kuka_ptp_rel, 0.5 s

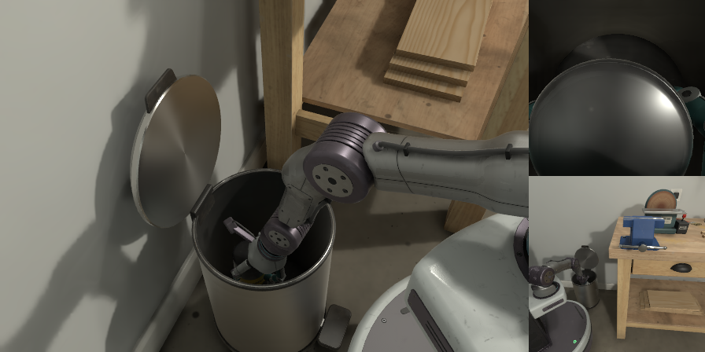R joints -37 103 64 -6 120, 411 267 169, 27 20 -94, 15 -97 -17, 59, tips 0 -43 123, 34 20 123, -23 13 122. Torso joints 240. Camera -79 404 1086, 60 -20 -78, -37 -93 -4

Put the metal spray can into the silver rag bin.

PTP_REL {A1 0.01, A2 -7.19, A3 9.77, A4 -2.46, A5 0.01}
GRIP(100.4)
SET_thumb({thumb_x 0.0, thumb_y -28.6, thumb_z 1.1})
SET_index({index_x 33.3, index_y 21.1, index_z 3.7})
SET_middle({middle_x -37.2, middle_y 20.5, middle_z 4.5})
